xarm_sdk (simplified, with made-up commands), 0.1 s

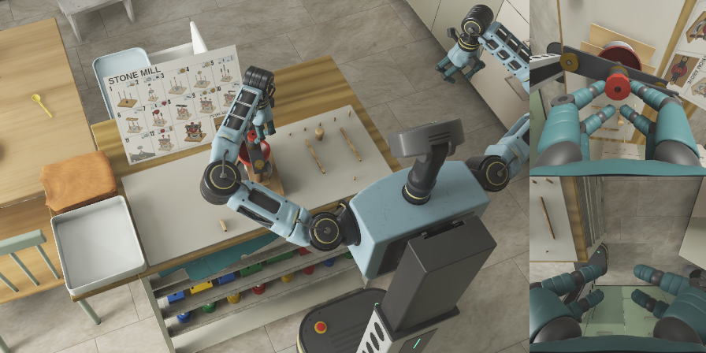R 408 -358 297, 0 0 -100, 1 -100 0, 34, tips 19 -25 109, 19 25 110, -19 25 109, -19 -26 110. L 486 237 226, 0 0 -100, 98 17 0, 27, tips 18 21 131, 19 -22 131, -19 -11 128, -19 11 128. Base. Camera -533 636 1649, 51 -21 -83, -37 -93 1
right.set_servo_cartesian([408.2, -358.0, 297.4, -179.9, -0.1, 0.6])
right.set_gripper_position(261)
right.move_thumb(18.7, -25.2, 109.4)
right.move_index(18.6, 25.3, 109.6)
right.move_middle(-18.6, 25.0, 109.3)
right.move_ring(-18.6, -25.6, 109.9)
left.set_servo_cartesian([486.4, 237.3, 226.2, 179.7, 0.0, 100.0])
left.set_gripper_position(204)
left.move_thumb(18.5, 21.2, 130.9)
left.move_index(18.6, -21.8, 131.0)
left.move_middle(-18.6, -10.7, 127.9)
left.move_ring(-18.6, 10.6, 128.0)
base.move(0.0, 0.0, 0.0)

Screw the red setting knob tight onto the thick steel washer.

right.set_servo_cartesian([408.1, -357.8, 297.6, -179.9, -0.1, 0.6])
right.move_thumb(18.7, -26.6, 109.8)
right.move_index(18.6, 25.2, 109.5)
right.move_middle(-18.6, 24.7, 108.9)
right.move_ring(-18.6, -25.8, 110.0)
left.set_servo_cartesian([474.7, 238.8, 225.8, 179.8, 0.0, 63.0])
left.set_gripper_position(94)
left.move_thumb(18.5, 18.2, 129.9)
left.move_index(18.6, -15.8, 130.0)
left.move_middle(-18.6, -17.7, 129.9)
left.move_ring(-18.6, 17.6, 130.0)
base.move(0.0, 0.2, 0.0)
